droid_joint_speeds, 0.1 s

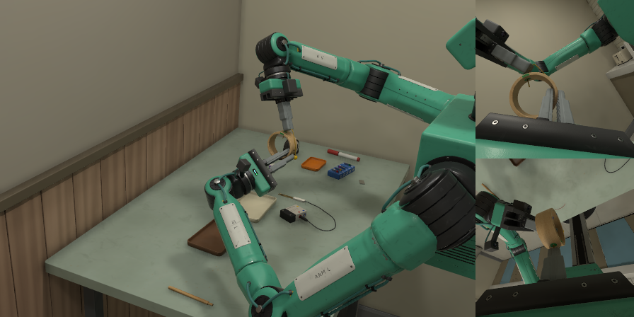R joints 90 31 -71 90 -57 105 87, 535 -89 374, -44 29 -85, -34 -93 -14, 0. L joints 39 11 -39 84 -40 76 -118, 520 -71 299, -47 -81 35, -76 16 -63, 8. Torso joints 686. Camera -55 1201 891, 45 -80 -40, -86 -51 5

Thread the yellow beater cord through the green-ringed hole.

[0.03, -0.02, -0.03, 0.00, 0.00, 0.05, 0.06, 0.89, 0.00, 0.00, 0.00, 0.00, 0.00, 0.00, 0.00, 1.00, 0.000]
